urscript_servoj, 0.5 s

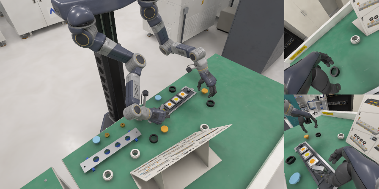R joints -45 50 98 78 -6 -101 -54, 455 -48 82, -41 58 -71, 87 49 -10, 39, tips 15 20 125, 23 74 125, 6 74 125, -10 40 66, -21 39 59. L joints 51 28 -58 92 18 -70 11, 540 243 101, 0 0 -100, -100 1 0, 61, tips 15 -9 124, 24 -85 125, 6 -85 126, -10 -40 66, -21 -40 59. Torso joints 658. Base. Camera 891 -544 906, -53 45 -72, 66 75 -3
servoj([-0.7934, 0.8797, 1.7159, 1.3690, -0.1046, -1.7588, -0.9433]) # right
rq_move(151) # right
set_thumb([0.015, 0.020, 0.125]) # right
set_index([0.023, 0.074, 0.125]) # right
set_middle([0.006, 0.074, 0.125]) # right
set_ring([-0.010, 0.040, 0.066]) # right
set_little([-0.021, 0.039, 0.059]) # right
servoj([0.8891, 0.4856, -1.0146, 1.6099, 0.3086, -1.2222, 0.1933]) # left
rq_move(94) # left
set_thumb([0.015, -0.009, 0.124]) # left
set_index([0.024, -0.085, 0.125]) # left
set_middle([0.006, -0.085, 0.126]) # left
set_ring([-0.010, -0.040, 0.066]) # left
set_little([-0.021, -0.040, 0.059]) # left
set_torso([0.658])
set_base([0.000, 0.000, 0.0000])

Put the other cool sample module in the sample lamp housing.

servoj([-0.8976, 0.8425, 1.7876, 1.3671, -0.0660, -1.6838, -0.9484]) # right
rq_move(179) # right
set_thumb([0.016, 0.027, 0.124]) # right
set_index([0.023, 0.070, 0.125]) # right
set_middle([0.006, 0.070, 0.124]) # right
set_index([0.024, -0.084, 0.125]) # left
set_middle([0.006, -0.085, 0.125]) # left
set_base([0.000, 0.000, 0.0002])
